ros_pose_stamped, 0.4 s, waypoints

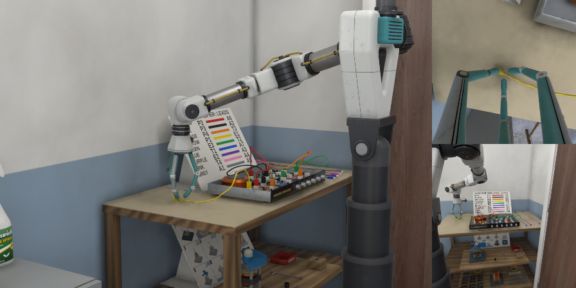R 666 -14 865, 3 0 -100, -96 27 -3, 23, tips 0 -18 199, 15 9 200, -15 9 199. Base. Camera -606 1649 1345, 55 -82 -15, -83 -56 0
pose: {position: {x: 0.6663, y: -0.0139, z: 0.8646}, orientation: {x: -0.603, y: 0.798, z: -0.010, w: 0.015}}
gripper: {position: 0.0229}
thumb: {thumb_x: 0.0000, thumb_y: -0.0181, thumb_z: 0.1992}
index: {index_x: 0.0154, index_y: 0.0090, index_z: 0.1997}
middle: {middle_x: -0.0153, middle_y: 0.0086, middle_z: 0.1991}
base: {forward: 0.0000, left: 0.0000, turn_left: 0.000}

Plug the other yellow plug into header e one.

pose: {position: {x: 0.6626, y: -0.0249, z: 0.8604}, orientation: {x: -0.602, y: 0.798, z: -0.007, w: 0.014}}
thumb: {thumb_x: 0.0000, thumb_y: -0.0172, thumb_z: 0.1989}
index: {index_x: 0.0157, index_y: 0.0093, index_z: 0.1998}
middle: {middle_x: -0.0147, middle_y: 0.0083, middle_z: 0.1989}
base: {forward: -0.0001, left: 0.0000, turn_left: 0.000}
